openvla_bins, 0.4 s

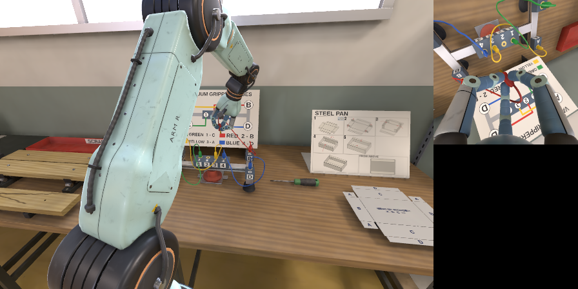R 17 -74 809, -28 66 70, -55 -71 45, 10, tips 0 -11 145, 13 6 146, -13 6 145. Base. Camera 578, -3 -88 -47

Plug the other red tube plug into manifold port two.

95 167 156 164 109 142 0 128 128 128 127 128 128 128 128 128 128 128 128
